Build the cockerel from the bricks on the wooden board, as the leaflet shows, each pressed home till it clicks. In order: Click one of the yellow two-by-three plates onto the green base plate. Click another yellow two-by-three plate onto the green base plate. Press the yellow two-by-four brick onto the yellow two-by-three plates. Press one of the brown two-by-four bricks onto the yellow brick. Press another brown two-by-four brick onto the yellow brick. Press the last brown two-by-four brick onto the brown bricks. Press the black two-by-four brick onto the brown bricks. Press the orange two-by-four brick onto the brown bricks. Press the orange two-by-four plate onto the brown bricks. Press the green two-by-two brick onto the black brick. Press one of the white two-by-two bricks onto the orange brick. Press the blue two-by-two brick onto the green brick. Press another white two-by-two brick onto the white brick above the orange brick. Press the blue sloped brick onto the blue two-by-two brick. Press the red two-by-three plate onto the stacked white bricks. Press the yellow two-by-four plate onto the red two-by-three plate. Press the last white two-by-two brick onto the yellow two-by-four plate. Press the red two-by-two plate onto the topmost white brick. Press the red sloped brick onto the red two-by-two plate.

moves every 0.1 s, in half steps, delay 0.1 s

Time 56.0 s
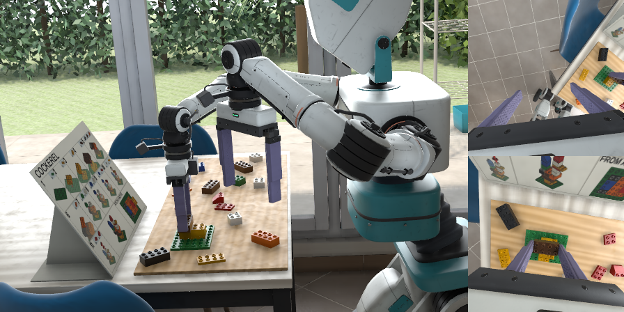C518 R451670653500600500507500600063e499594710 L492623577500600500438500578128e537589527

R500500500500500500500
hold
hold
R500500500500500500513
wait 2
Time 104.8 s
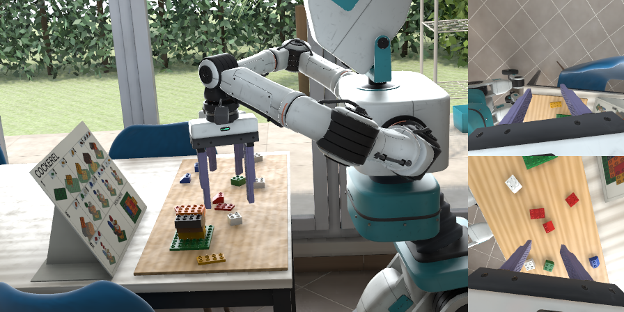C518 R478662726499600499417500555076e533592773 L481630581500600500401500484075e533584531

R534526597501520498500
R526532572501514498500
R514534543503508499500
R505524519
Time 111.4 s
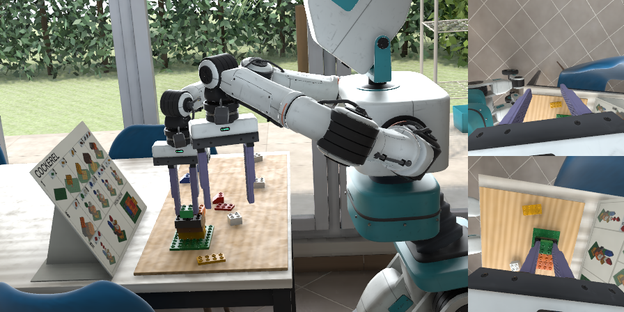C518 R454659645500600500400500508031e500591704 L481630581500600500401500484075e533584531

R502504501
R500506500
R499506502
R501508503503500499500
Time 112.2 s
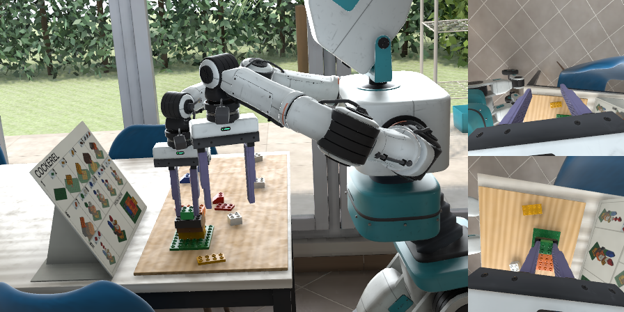C518 R454660645500600500400500508031e500592704 L481630581500600500401500484075e533584531

hold
hold
R499508502
R500502500500500500500
R500500500
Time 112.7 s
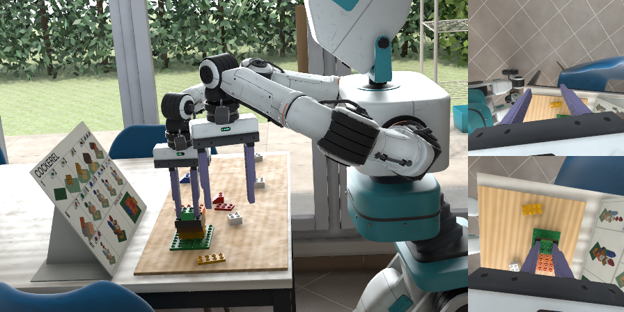C518 R454661645500600500400500508031e500592704 L481630581500600500401500484075e533584531

hold
hold
R498500499500500500513
hold
hold
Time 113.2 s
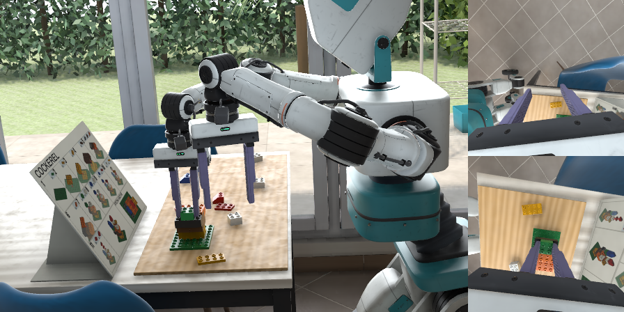C518 R454661645500600500400500508031e500592705 L481630581500600500401500484075e533584531

hold
hold
hold
R500488500
R500466500
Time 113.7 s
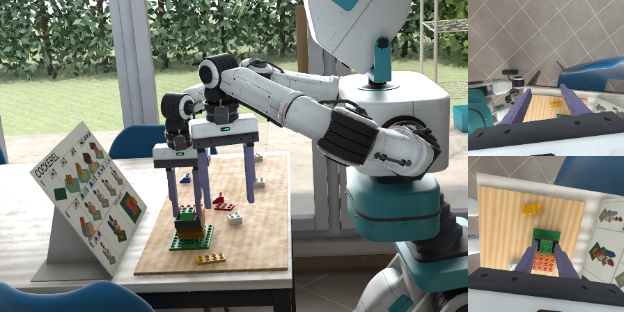C518 R454661645500600500400500508044e500592704 L481630581500600500401500484075e533584531

R510456517
R526462550
R541480581e514468600
R550498597e522476616
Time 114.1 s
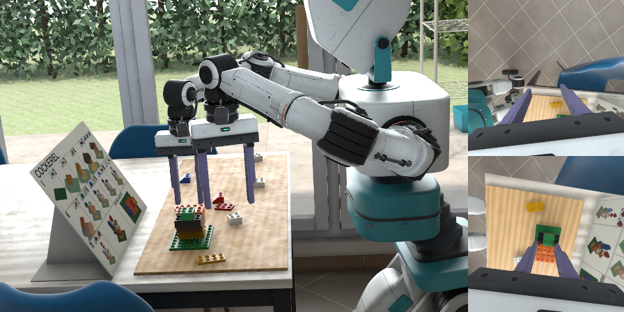C518 R457652653499600500400499508044e502585717 L481630581500600500401500484075e533584531

R553512605e529490619
R554518608e536498613
R555518606
R555518606
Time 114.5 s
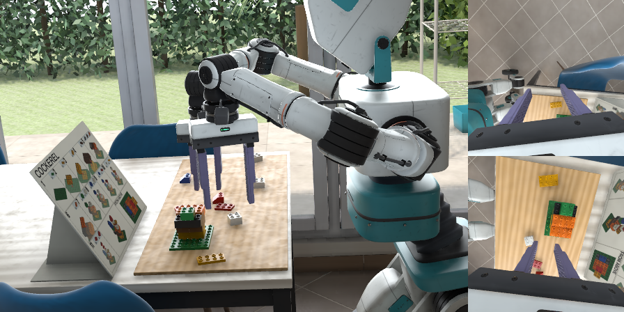C518 R467654673499600500400499508044e507584737 L481630581500600500401500484075e533584531

R555518606
R555518606
R555518606
R554520608e580524582
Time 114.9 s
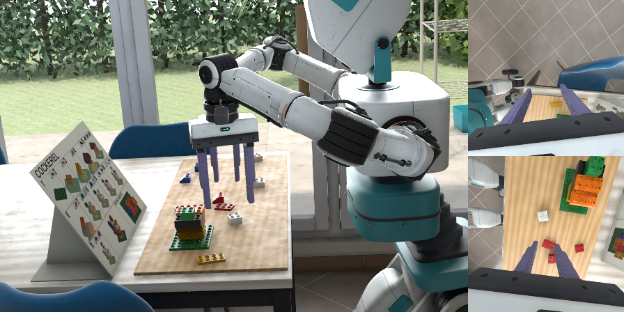C518 R479658696499600499400499508044e520587760 L481630581500600500401500484075e533584531

R556520609
R555518606
R552522603
R549526595
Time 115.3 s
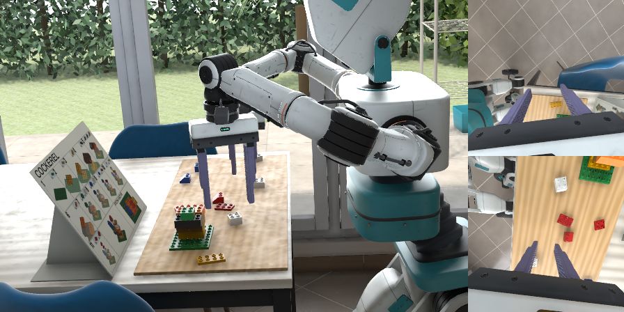C518 R491662720499600499400499508044e539595778 L481630581500600500401500484075e533584531

R539530576
R526536550
R513532530
R505518513
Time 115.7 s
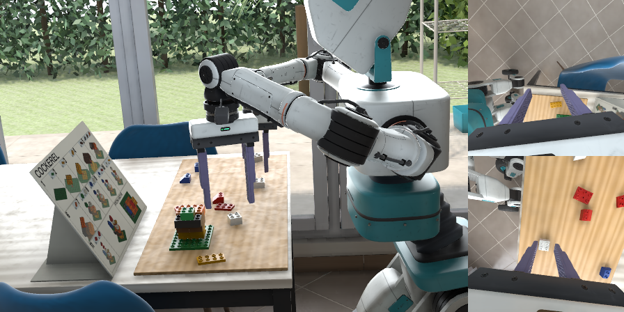C518 R499670737499600499400499508044e557606787 L481630581500600500401500484075e533584531

R501506503
hold
R500502500
hold
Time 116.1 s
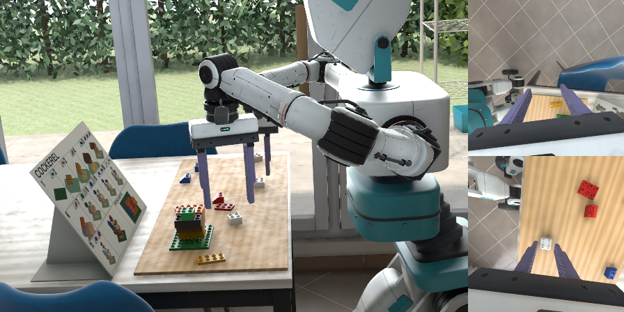C518 R499671738500600500400500508044e557606787 L481630581500600500401500484075e533584531

hold
hold
R500524500
R500546500
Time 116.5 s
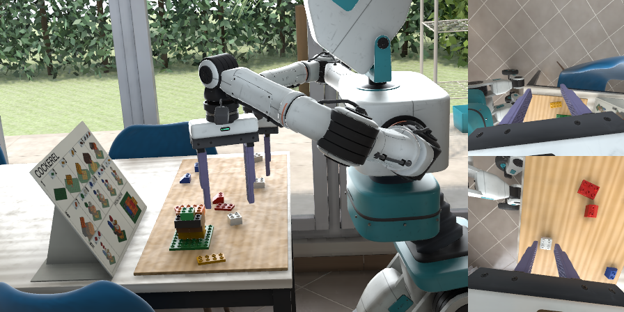C518 R499673738500600500400500508044e557606787 L481630581500600500401500484075e533584531

R501536498
R500514500
R500504500
hold
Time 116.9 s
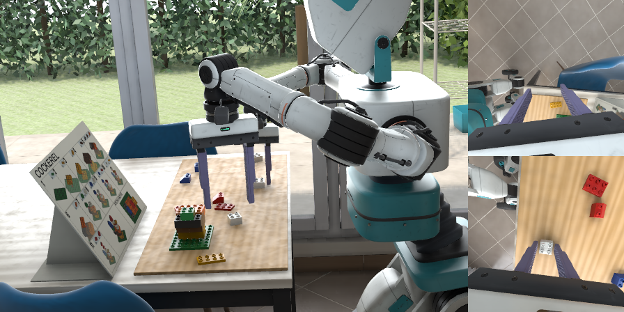C518 R500678738500600500400500508044e557607787 L481630581500600500401500484075e533584531

R500500500
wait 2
R500500500500500500460
R500500500500500500460
R500500500500500500460
hold
R500500500500500500460
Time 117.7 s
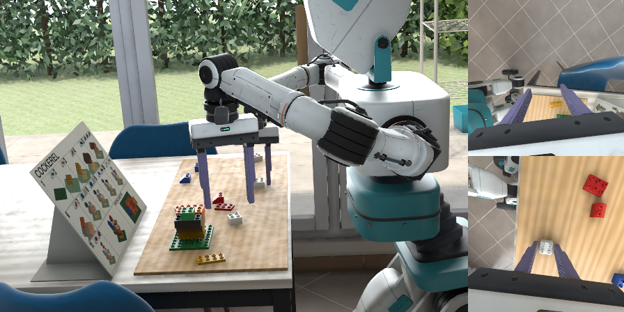C518 R500678738500600500400500508041e557607787 L481630581500600500401500484075e533584531

hold
R500490500
R499472497
R487460479e475478492
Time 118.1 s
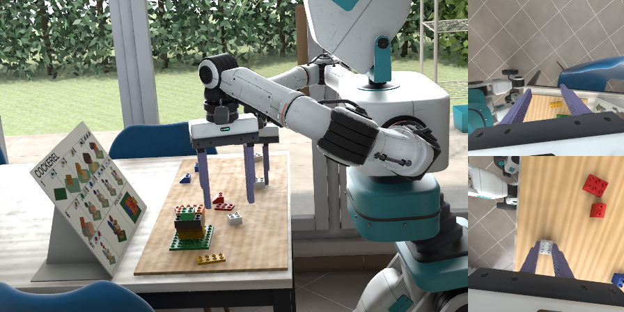C518 R499677738500600500400500508031e557607787 L481630581500600500401500484075e533584531

R469456450e443458480
R454458424e414446463
R444464406
R438470397
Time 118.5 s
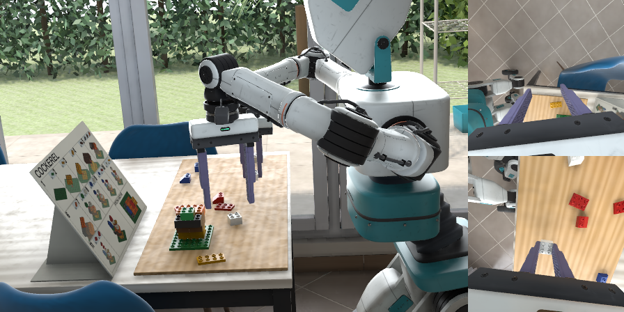C518 R492667725500600501400500508031e539596778 L481630581500600500401500484075e533584531

R435472394
R435472392e412460416
R435472394
R435472394
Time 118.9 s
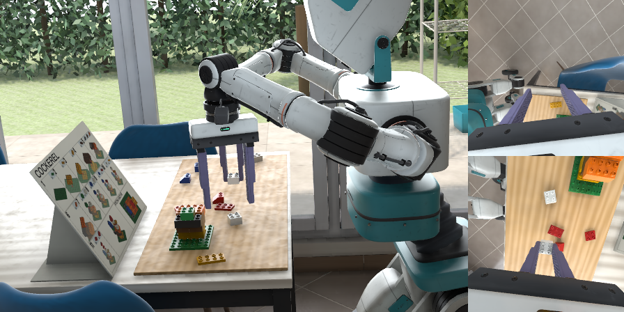C518 R480662704501600501400501508031e523589765 L481630581500600500401500484075e533584531

R435472394
R436474396
R439476400
R445484411
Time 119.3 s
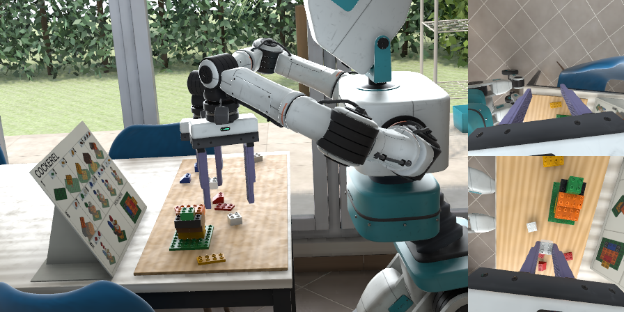C518 R465655677501600501400501508031e506585735 L481630581500600500401500484075e533584531

R454494426
R464506447e484504436
R478516471
R487516490
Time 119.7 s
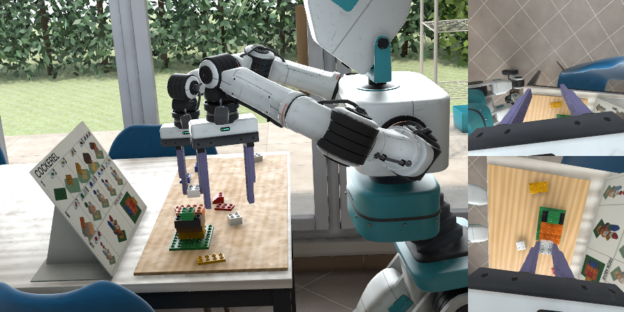C518 R456655662500600501400500508031e502587721 L481630581500600500401500484075e533584531

R496512500
R499506502
hold
hold
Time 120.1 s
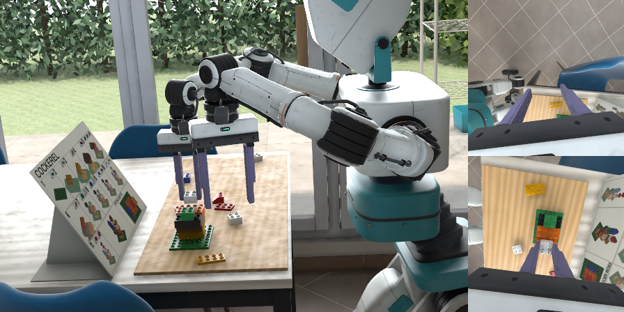C518 R455657662500600500400500508031e502587721 L481630581500600500401500484075e533584531

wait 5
R498506499
R499512497
R499512497
R499508497
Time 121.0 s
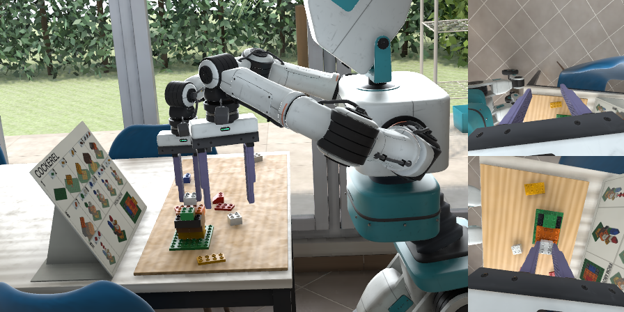C518 R455658661500600500400500508031e501588720 L481630581500600500401500484075e533584531

R501506498
R500504500
R500504500
R500504500
